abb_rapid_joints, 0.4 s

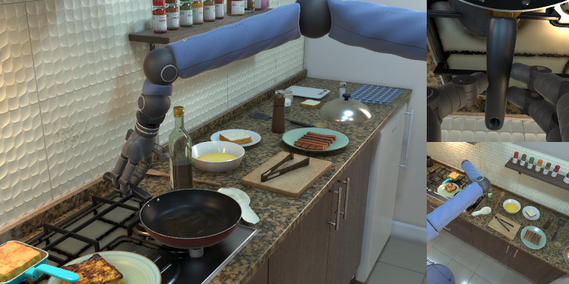R joints 99 26 -111 77 -64 -9 61, 1019 -188 1023, 38 -7 -92, 17 98 0, 21, tips 0 -22 176, 15 22 178, -15 20 177. Torso joints 793. Base. Camera 336 895 1620, 35 -87 -36, -93 -37 -1
MoveAbsJ [98.6,26.4,-110.6,77.3,-64.4,-8.9,61.2], vmax, fine, tool0;
g_MoveTo 20.6;
Set_thumb [0.0,-22.0,176.0];
Set_index [15.2,21.9,177.8];
Set_middle [-15.2,20.5,177.3];
Set_torso [792.9];
Set_base [0.0,0.0,0.0];

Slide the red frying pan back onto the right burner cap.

MoveAbsJ [98.6,26.2,-110.6,77.0,-64.7,-8.4,60.9], vmax, fine, tool0;
g_MoveTo 27.0;
Set_thumb [0.0,-25.9,176.4];
Set_index [15.2,26.3,178.2];
Set_middle [-15.2,24.6,177.6];
Set_base [0.0,-0.1,0.0];
